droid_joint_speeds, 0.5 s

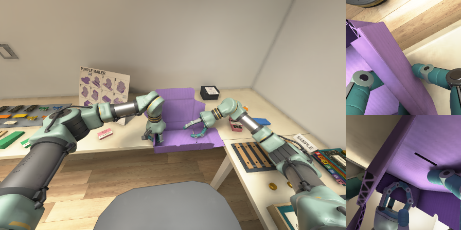R joints 49 43 -42 88 -100 89 5, 533 -150 47, 4 82 -57, -100 5 1, 74, tips 0 -45 147, 39 23 146, -38 22 146. L joints 84 15 -88 91 -132 110 128, 501 23 16, 0 1 -100, 3 100 1, 5, tips 0 21 144, 5 1 138, -5 1 137. Torso joints 270. Base. Head -7 40. Camera 109 -10 515, 76 -9 -65, -12 -99 0

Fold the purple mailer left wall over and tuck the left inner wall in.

[0.00, 0.00, 0.00, 0.00, 0.00, 0.00, 0.00, 0.34, 0.000, 0.000, 0.000, -0.002, -0.001, 0.002, 0.000, 0.000, 0.000, 0.01, 0.02, 0.00, 0.02, 0.00, 0.00, -0.01, 0.87, 0.000, -0.006, -0.001, -0.007, 0.004, -0.004, 0.005, 0.004, -0.003, 0.000, 0.000, 0.000, 0.000, 0.00, 0.00]
